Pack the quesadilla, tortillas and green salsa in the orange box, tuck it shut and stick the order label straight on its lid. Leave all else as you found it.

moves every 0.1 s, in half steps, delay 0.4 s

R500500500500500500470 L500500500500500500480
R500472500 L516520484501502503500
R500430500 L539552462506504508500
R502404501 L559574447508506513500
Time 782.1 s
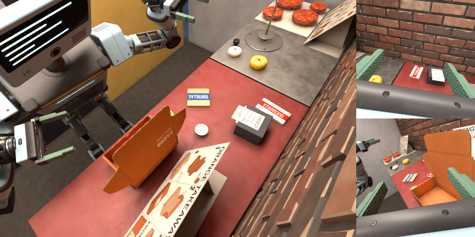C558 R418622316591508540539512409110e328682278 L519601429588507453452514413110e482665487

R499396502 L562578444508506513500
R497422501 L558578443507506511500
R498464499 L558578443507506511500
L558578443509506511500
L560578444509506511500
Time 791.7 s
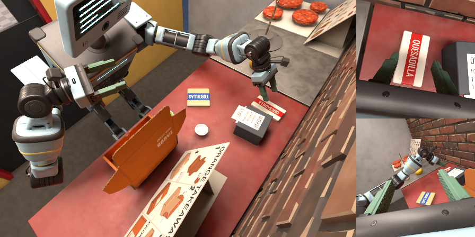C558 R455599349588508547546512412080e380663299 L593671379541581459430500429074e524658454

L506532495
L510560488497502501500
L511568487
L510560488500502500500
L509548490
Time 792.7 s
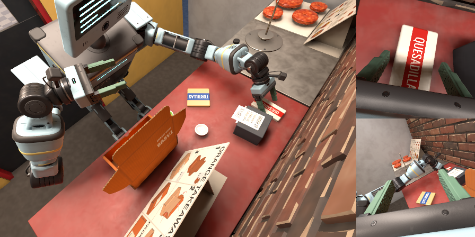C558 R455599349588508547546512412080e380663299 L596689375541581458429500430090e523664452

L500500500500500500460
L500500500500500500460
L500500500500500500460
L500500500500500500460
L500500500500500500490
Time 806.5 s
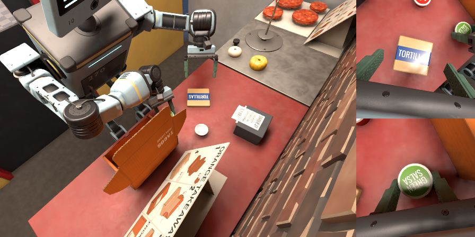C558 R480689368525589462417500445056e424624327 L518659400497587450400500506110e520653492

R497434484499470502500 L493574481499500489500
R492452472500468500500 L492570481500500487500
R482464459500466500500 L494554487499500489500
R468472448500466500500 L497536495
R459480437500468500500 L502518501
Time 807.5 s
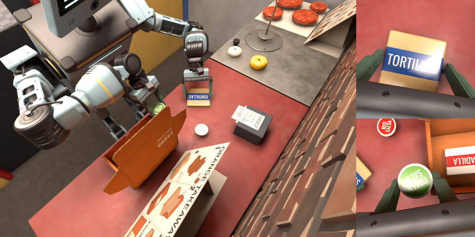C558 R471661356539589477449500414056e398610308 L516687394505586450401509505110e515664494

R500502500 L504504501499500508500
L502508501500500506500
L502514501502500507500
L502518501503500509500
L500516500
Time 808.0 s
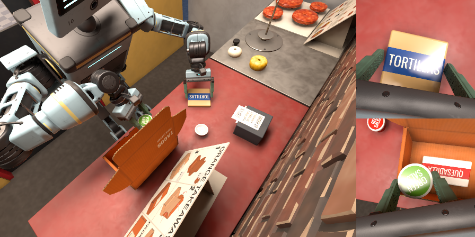C558 R462660344542589484464500407056e383612301 L517687394502586449400505505110e515664494

hold
hold
hold
L500500500499500502490
L500500500499500502490
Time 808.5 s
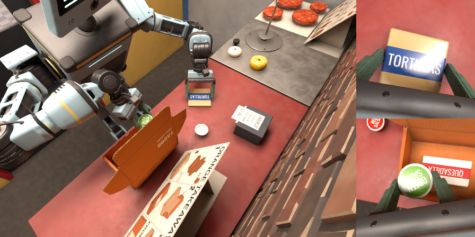C558 R462660344542589484464500407056e383613301 L518689394498587450400500505110e514665494

L500500500500500500490
hold
L499494502
L501456509
L501412515
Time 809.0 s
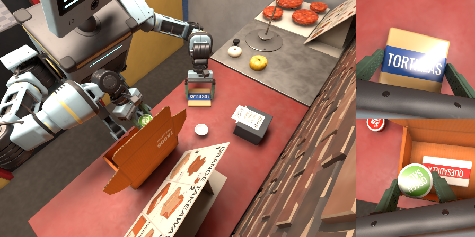C558 R462660344542589484464500407056e383613301 L518689394497587450400500505110e514665494

L500390515
L499396510
L499434504
hold
hold
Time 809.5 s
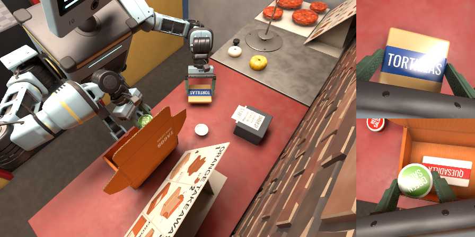C558 R462660344542589484464500407056e383612301 L518677396497587450400500505110e517659493

hold
hold
B498497500
B495491500
B491484500
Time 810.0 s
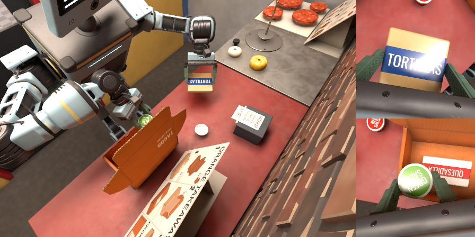C558 R462660344542589484464500407056e383613301 L518666397497587450400500505110e519656491

L496496499 B487478499
B484473499
B482469499
B481466499
B480465499
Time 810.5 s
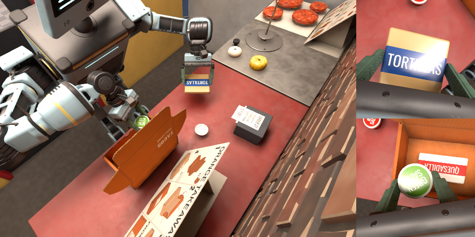C558 R456660342542589484464500407056e376612299 L511666394497587450400500505110e513656489

B480466499
B481467500
B482470500
B485473499
B488478499
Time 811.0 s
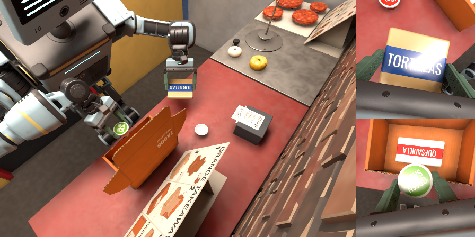C558 R436660335542589483463500407056e356613292 L491666387497587450400500506110e493656482

B491484500
B494491500
hold
hold
hold
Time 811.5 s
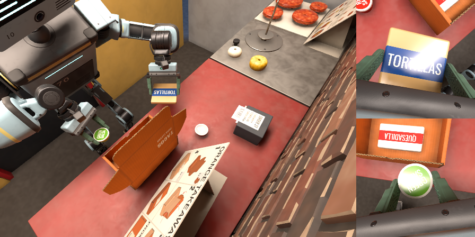C558 R421660330542589484463500407056e341613287 L476665382497587451400500506110e479656476

hold
hold
hold
hold
L484484457500512500500
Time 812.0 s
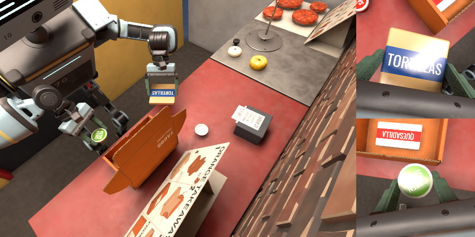C558 R420660330542589483463500407056e340613287 L476666382497587450400500506110e478656476

L468470414500526500500
L462468394500532500500
L464478394500534500500
L464488394498534499500
L465496392498536499500
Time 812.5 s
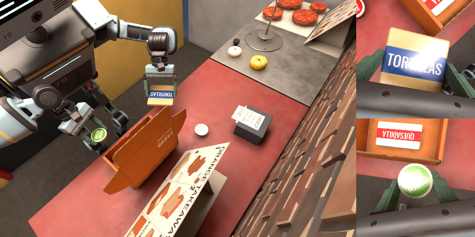C558 R420660330542589483463500407056e340612287 L472663373492587451401499515110e479656465

L467504393498536499500
L469510394498536499500
L471518394498536499500
L473520401498534499500
L483514440498522499500
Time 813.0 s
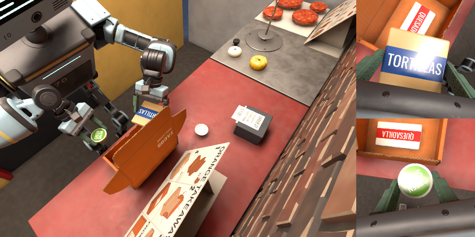C558 R420660330542589483463500407056e340612287 L463660345477587457411499546110e477652435

L494504479
hold
hold
hold
hold
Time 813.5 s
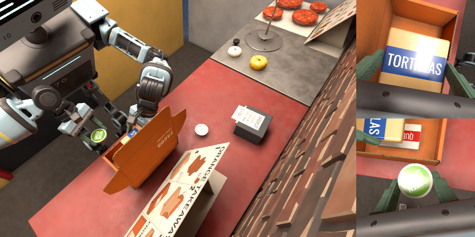C558 R420660330542589483463500407056e340612287 L457664325467587463425500566110e469647416

R537510482 L505546497
R577522464 L508590494500502500500
R594530454 L508596494
R592528454e549518518 L505568497
R589530457e550516520 L502540501
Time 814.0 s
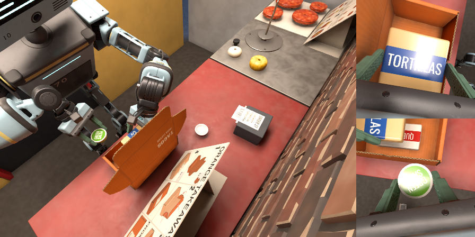C558 R423661328542589483463500407056e342613287 L457667325468587462425500566110e469649417

R587536463 L499518502
R574558479 L500506500
R556572495
R531558501
R511534504
